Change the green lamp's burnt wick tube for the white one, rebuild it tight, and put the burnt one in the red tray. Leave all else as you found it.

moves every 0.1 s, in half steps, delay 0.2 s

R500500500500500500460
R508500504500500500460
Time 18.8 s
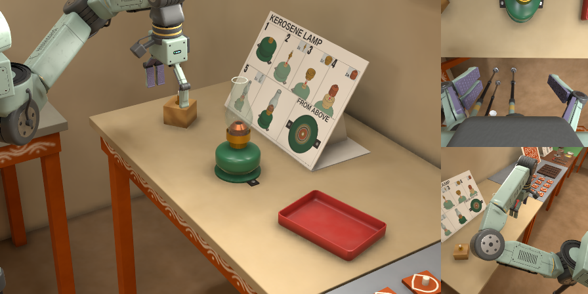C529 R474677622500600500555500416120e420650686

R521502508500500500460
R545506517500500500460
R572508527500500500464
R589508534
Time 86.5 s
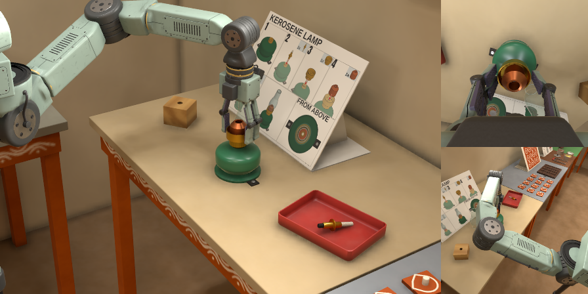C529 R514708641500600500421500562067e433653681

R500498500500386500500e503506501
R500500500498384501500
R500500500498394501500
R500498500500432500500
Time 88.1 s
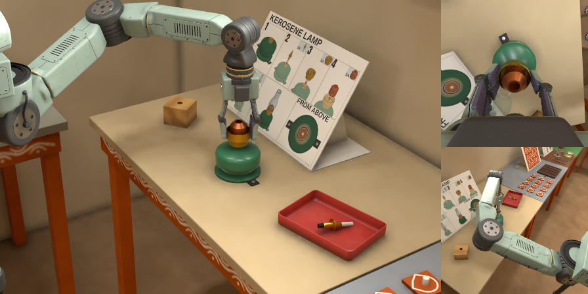C529 R514708641500600500400500497058e433655681

R500500500499612498500e508528506
R500500500500614500500
R500500500499616498500
R500500500499616498500
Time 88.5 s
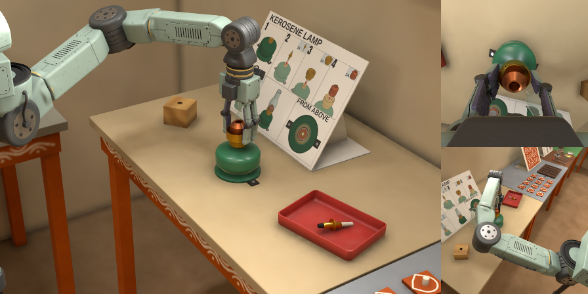C529 R514708641500600500430500571058e435660682

R500500500500614500500
R500500500498612501500e500498500
R500498500498614501500
R500498500500614500500
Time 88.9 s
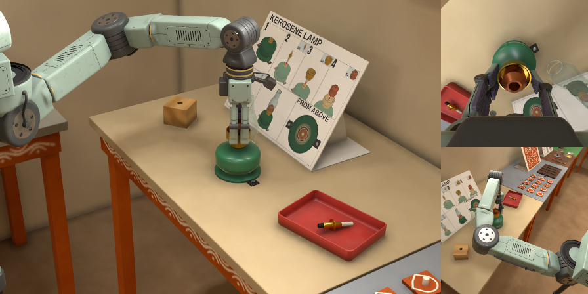C529 R514708641500600500507500600058e436665683

R500498500500614500500
R500498500500612500500e497490499
R500498500500612500500
R500498500500616500500
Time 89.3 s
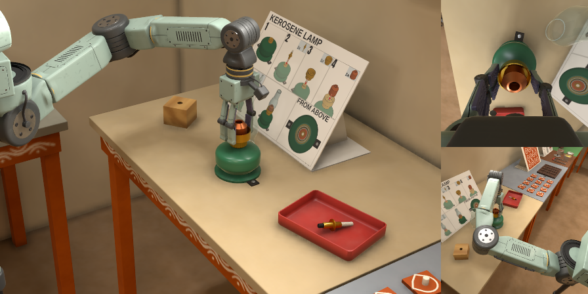C529 R514708641500600500572500570058e436666683

R500498500500616500500e502504499
R500498500500612500500e497484497
R500498500500616500500
R500498500500614500500
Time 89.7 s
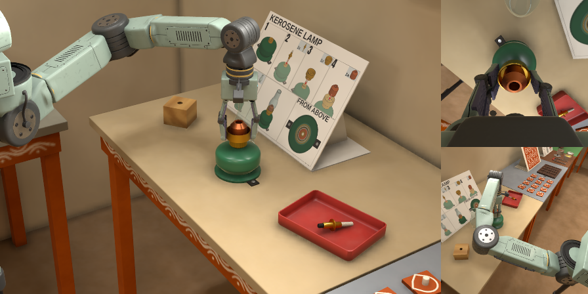C529 R514708641500600500599500484058e436665683

R500498500500614500500e501508502
R500498500500614500500e496488499
R500498500500612500500
R500498500500614500500
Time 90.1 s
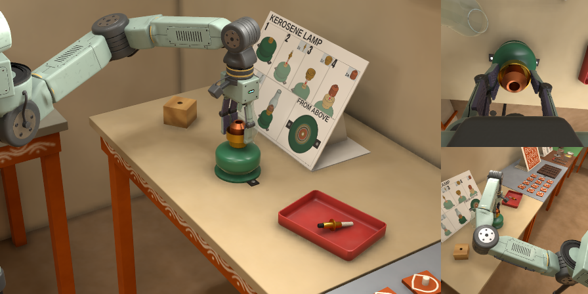C529 R514708641500600500554500416058e436665683

R501498502500606500500
R501498502500568500500
R501498502500524500500
hold
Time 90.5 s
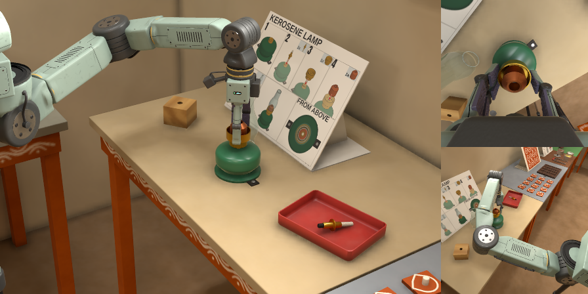C529 R514709641500600500486500401058e436666683

hold
R501498502500498500510
R501500502500492500509
R500500500500472500500
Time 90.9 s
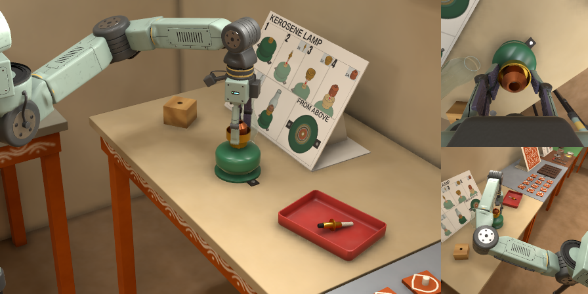C529 R514709641500600500475500403058e437667683

R499502498500450500500
R500500500500422500500
R500500500500400500500
R500500500500390500500
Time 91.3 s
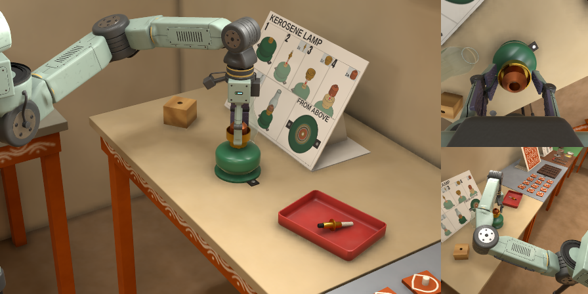C529 R514709641500600500502500400067e436666683

R500500500500384500500
R500500500500384500500
R500500500500388500500
R500500500500388500500
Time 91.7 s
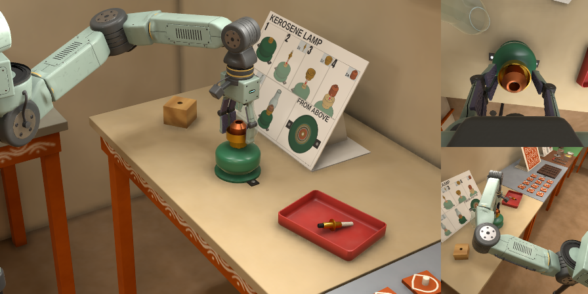C529 R514708641500600500574500433067e435662683

R500498500500388500500e492470494
R500500500500386500500
R500500500500386500500
R500500500500386500500e497496499
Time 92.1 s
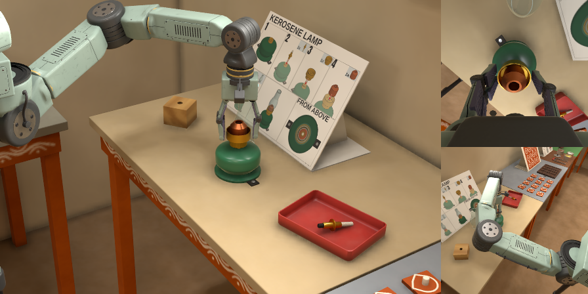C529 R514708641500600500600500508067e434657682

R500498500500386500500
R500500500500388500500e497496499
R500500500500386500500e501506502
R500500500500388500500
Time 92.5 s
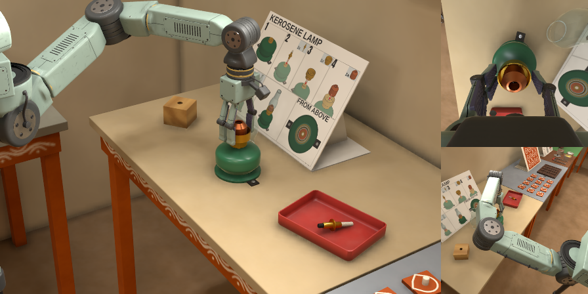C529 R514708641500600500560500580067e433654681

R500500500500386500500e501502502
R500498500500388500500e501508504
R500502500500386500500
R500502500500388500500e500502500
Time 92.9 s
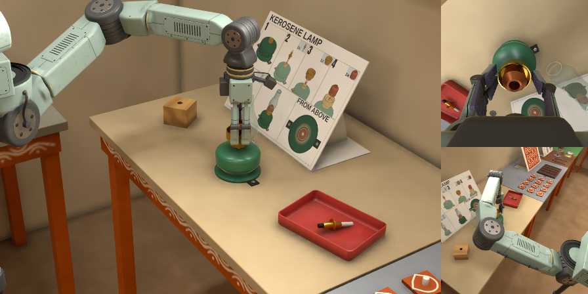C529 R514708641500600500493500600067e433654681

R500498500500388500500e500500500
R500500500500386500500e500498500
R500500500500386500500e503504501
R499500498500388500500
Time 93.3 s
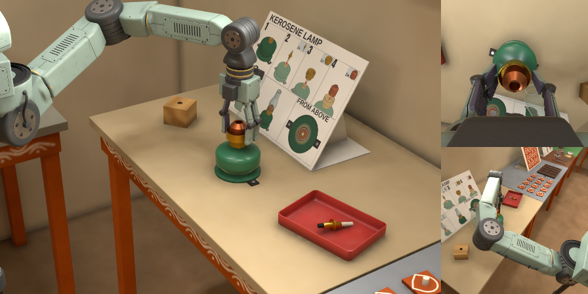C529 R514708641500600500415500553067e433654681

R500500500500386500500
R500500500500386500500e499496498
R500500500498394501500e501510504
R501500502498432501500
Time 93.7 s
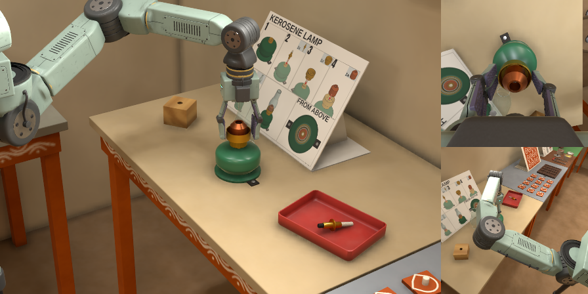C529 R514708641500600500404500473067e433652680

R500498500500476500500
hold
R500502500
hold
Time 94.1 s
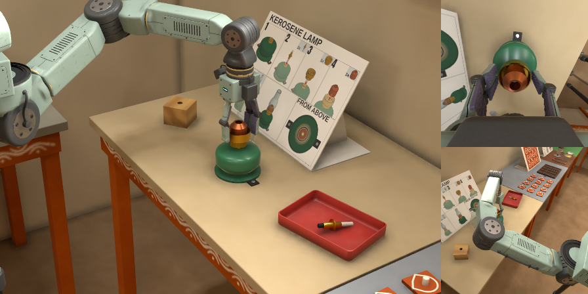C529 R514708641500600500422500437067e433653681

hold
R500500500500502500485
R500500500500506500500
R500500500500526500500
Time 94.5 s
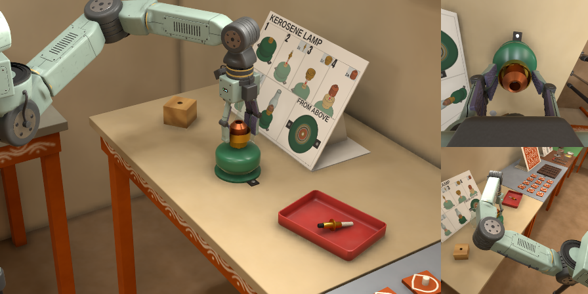C529 R514709641500600500422500437067e433653681

R500500500500550500500
R500500500500578500500
R500500500500600500500
R500500500500612500492
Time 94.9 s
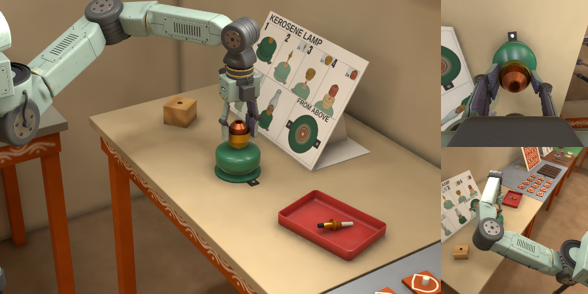C529 R514709641500600500409500459058e433654681

R500500500500616500500e506530506
R500500500500614500500
R501500502500616500500
R501500502500614500500
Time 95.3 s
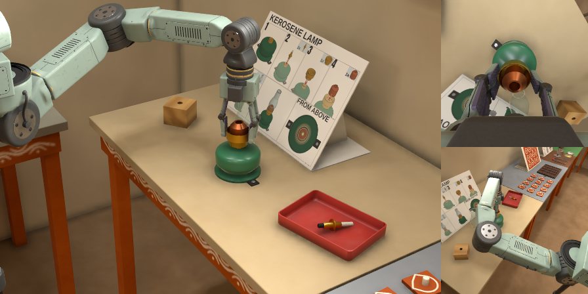C529 R514709641500600500407500538058e434659682

R501500502500614500500
R500500500500614500500
R500498500500614500500e501506502
R500498500500616500500e496496501
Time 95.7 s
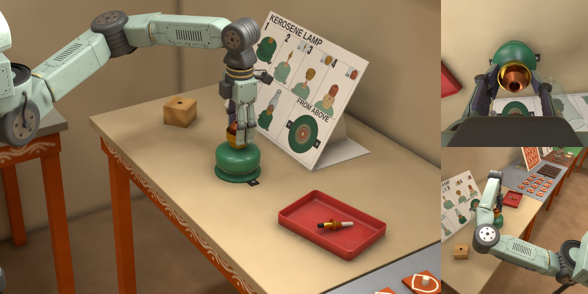C529 R514709641500600500456500590058e436664683

R500498500500614500500
R501498502498612501500
R500498500498614501500e498498501
R500498500500612500500e496488499
